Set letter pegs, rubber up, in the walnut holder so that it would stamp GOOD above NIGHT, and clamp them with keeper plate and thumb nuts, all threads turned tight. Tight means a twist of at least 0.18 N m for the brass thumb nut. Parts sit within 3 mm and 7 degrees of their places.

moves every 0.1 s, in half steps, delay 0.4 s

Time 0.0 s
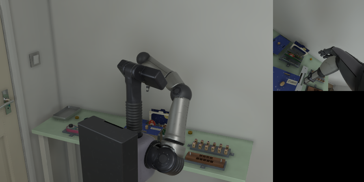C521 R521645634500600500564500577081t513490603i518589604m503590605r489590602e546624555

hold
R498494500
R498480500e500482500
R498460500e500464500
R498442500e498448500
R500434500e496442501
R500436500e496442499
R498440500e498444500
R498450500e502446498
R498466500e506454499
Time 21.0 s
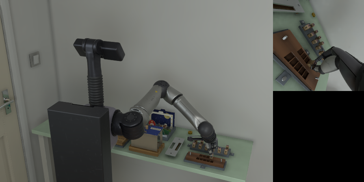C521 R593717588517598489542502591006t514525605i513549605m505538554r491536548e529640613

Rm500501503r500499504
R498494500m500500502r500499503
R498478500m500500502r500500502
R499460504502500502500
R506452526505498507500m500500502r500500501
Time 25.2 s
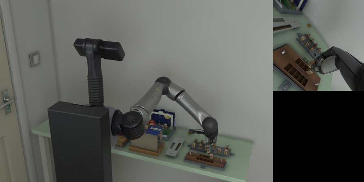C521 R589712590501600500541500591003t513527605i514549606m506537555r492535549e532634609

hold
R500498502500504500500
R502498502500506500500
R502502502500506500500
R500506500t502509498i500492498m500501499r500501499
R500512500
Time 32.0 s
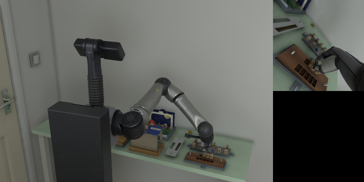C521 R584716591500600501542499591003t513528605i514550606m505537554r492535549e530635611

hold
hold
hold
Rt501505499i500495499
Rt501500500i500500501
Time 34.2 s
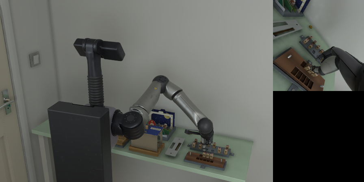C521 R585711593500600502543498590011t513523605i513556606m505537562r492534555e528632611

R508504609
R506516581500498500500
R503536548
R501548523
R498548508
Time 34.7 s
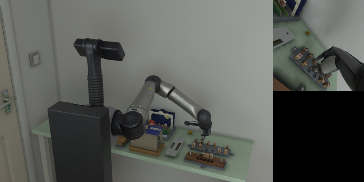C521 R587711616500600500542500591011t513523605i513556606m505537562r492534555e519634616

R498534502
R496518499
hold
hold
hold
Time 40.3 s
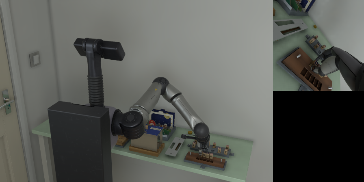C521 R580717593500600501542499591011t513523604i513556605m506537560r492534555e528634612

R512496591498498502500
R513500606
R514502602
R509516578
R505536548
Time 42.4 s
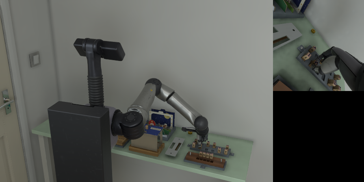C521 R584721615500600500541500591006t513526604i513552605m506537562r492534556e520638618

R498486500t501508498
R498466500m500500497
R501440486i501494498m500500497r500500498
R505414462r500500498e493458486
R512414429i501493498m500500497r500500498
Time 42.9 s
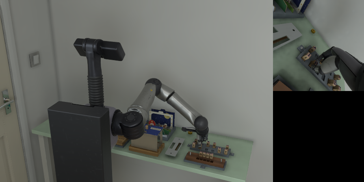C521 R584721615500600500541500591004t513527604i513549605m506537560r492534554e520638618

R518436395
R523468372m500500498r500501498
R526490360
R524512368
R520536388
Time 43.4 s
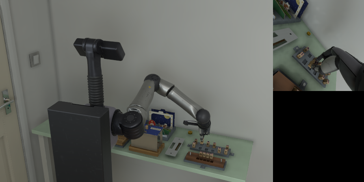C521 R585709611500600500541500591004t513527604i514550605m506537556r492534551e518632616

R512552419r500501499
R506554454
R501542480
R499524494
hold
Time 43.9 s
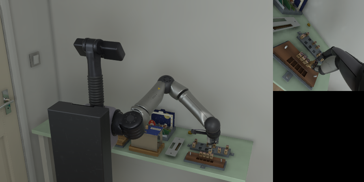C521 R590708583500600501541500591004t513527604i513550605m506537555r492535549e534630606

hold
hold
hold
R500498502500502498500
R500500502
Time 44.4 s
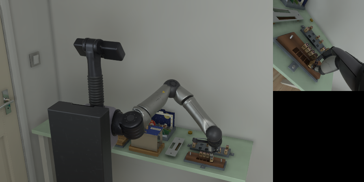C521 R591715579500600500541500591004t513527604i513550605m506537555r492536548e540635602

R500504502
R500506502500502500500
R500512500
R498514500
R498512500
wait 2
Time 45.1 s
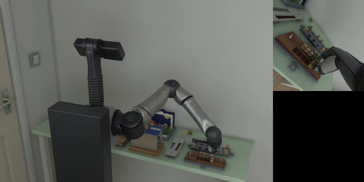C521 R591716579500600500542499591004t513527604i513550605m506537555r492536548e541635602

hold
Rt501505499i500495499
Rt500502500i500498500
Rt500499500i500501500
Rt500498500i500502500
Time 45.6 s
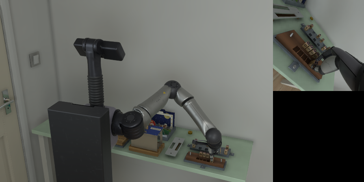C521 R591718579500600500542500591004t513527604i513549605m506537555r492536548e541636602

Rt500497500i500503500
Rt500497500i500503500
Rt500498500i500504500m500500502r500499501
Rm500498503r500499504
Rm500498504r500499505
Rm500498503r500499505
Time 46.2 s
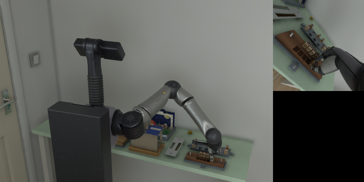C521 R591718579500600500542500591007t513525604i513552606m506537554r492536548e541636602

R498496502m500500502
R498480502m499500502r500500502
R498466500r500500501
R498462500m500500502
R495470503m500501501
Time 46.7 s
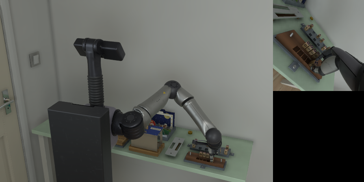C521 R591718579500600500542500591010t513523604i513556606m506535558r492534553e541636602

R489482522m500501501
R479492546m500501501
R467496583
R456498611500498500500m500501501e419494557
R448498630
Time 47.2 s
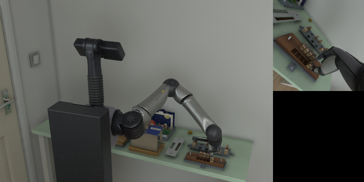C521 R591713579500600500542500591010t513523604i513556606m505535561r492534555e539633602

R444498635
R446500629
R450502618500498500500
R463516588
R476530558
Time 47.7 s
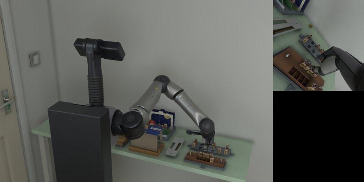C521 R585712596500600500542500591011t513523604i513556606m505536562r492534555e527632611

R487542528500500500500
R493542511
R496530501
hold
R498504500
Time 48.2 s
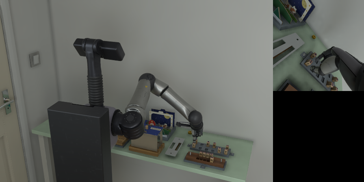C521 R577715618500600500541500591011t513523604i513556606m505537562r492534555e512632618

hold
hold
hold
Rt500505500i500494500
hold
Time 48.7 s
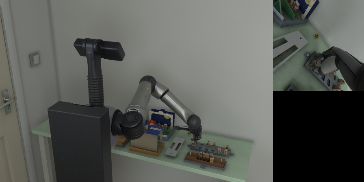C521 R576721619500600500541500591011t513523604i513556606m505537562r492534555e513635619

Ri500493499
Rt500504500i501493499
Rt500503499i501495498
Rt500507498i501492498m500500498r500500498
R498488500m500500497
R498470500t501509498r500500498e488488499
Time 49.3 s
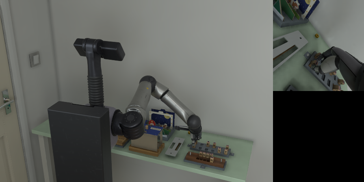C521 R576721619500600500541500591005t513526605i513551606m505537562r492534555e513635619

R501448486t501508498m500500497r500500498e487478495
R508428467r500500498e495464485
R517430436e518462477
R526450403i501492497m500500497r500500498
R531474382
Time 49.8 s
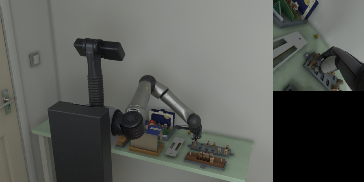C521 R576719619500600500541500591004t513527605i513549606m505537560r492534553e512634619

R536490371
R534496370t501507498m500500498r500501498
R532498378
R525508401
R518522432
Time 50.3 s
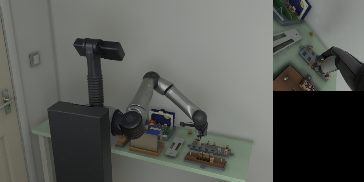C521 R581708603500600500541500591003t513527605i513549606m505537556r492534550e517628615

R508536463
R504540484
R499534494
hold
hold
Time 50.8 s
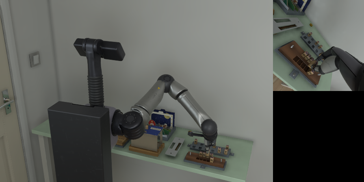C521 R587710582500600500541500591004t513527605i513549605m506537554r492535548e534629605

hold
hold
R499500504
R499502504
R499504504
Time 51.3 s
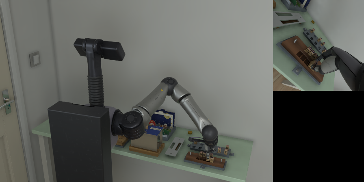C521 R587715581500600500541500591004t513527605i513549605m506537554r492535548e538632604

R500508502
R500512502
R498514500
R498512500
hold
hold
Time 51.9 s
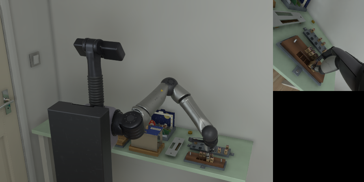C521 R587716581500600500541500591004t513527605i513549605m506537554r492535548e538633604

hold
Rt501506499i501495499
Rt500502500i500498500
Rt500499500i500501500
Rt500498500i500502500
Rt500497499i500503499
Rt500496500i499504500
Rt500497500i499505500m500500501r500500501
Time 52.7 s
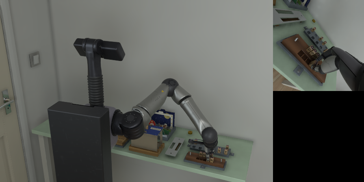C521 R587718581500600500541500591005t513526605i513550606m506537554r492535548e539634603

Rt500499500m500499504r500499504
R498494500i500502500m500500504r500499505
R498480502t500501500r500499505
R498466502m500500502
R498462502m500500502
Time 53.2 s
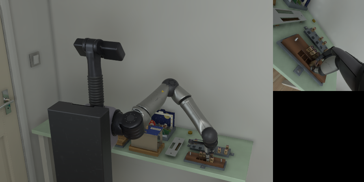C521 R587719581500600500541500591011t513522605i512555606m506537555r492535549e539634603

R499470504r500500501
R506482518m500500502
R518492539
R532496573m500500502
R543498600
